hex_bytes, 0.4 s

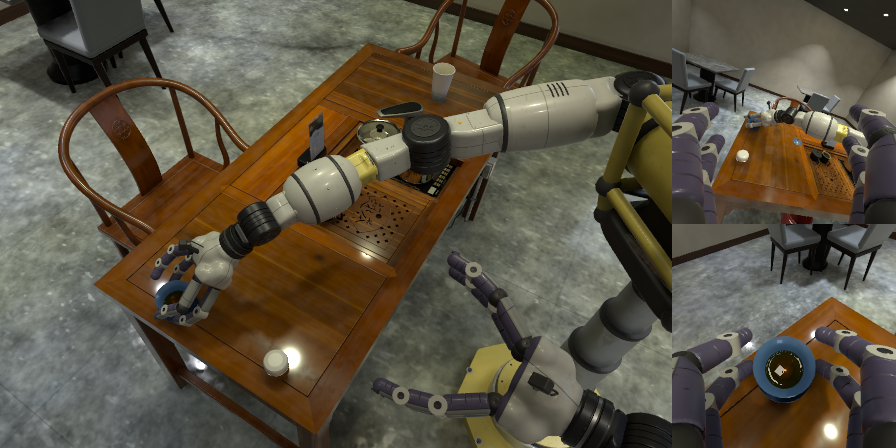R -425 1094 656, -75 61 -24, -30 0 95, 98, tips 29 -62 235, 29 62 235, -29 63 234, -29 -62 234. L 159 701 364, -80 7 60, 54 -35 77, 202, tips 29 117 235, 29 -117 234, -29 -117 234, -29 117 234. Camera 1911, 1 77 64, 100 -2 0

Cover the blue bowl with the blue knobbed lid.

7E17F3788800800800832800800800800800800800800800800800800800800800800800800000800800800800800800800800800800800800
